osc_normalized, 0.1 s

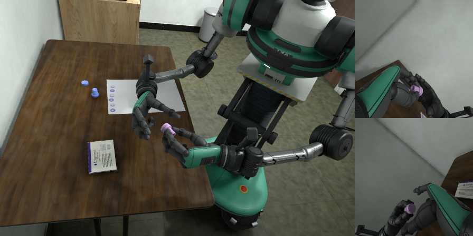R 556 -157 170, 18 98 2, 98 -18 -1, 96, tips 15 -9 124, 23 103 125, 6 105 126, -10 40 66, -22 39 60. L 562 -118 169, -16 -99 -2, -99 16 0, 11, tips 13 -33 124, 23 -57 125, 6 -60 125, -10 -43 56, -22 -42 51. Camera 965 86 655, -65 -32 -69, -57 81 16

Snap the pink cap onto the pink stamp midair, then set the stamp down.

[0.000, 0.000, 0.000, 0.000, 0.000, 0.000, -0.52, 0.000, 0.013, -0.002, 0.000, -0.017, 0.001, 0.000, -0.018, 0.000, 0.000, 0.000, 0.000, 0.000, 0.000, 0.000, 0.000, 0.000, 0.000, 0.000, 0.000, 0.000, 1.00, 0.000, 0.000, 0.000, 0.000, 0.000, 0.000, 0.000, 0.000, 0.000, 0.000, 0.000, 0.000, 0.000, 0.000, 0.000]
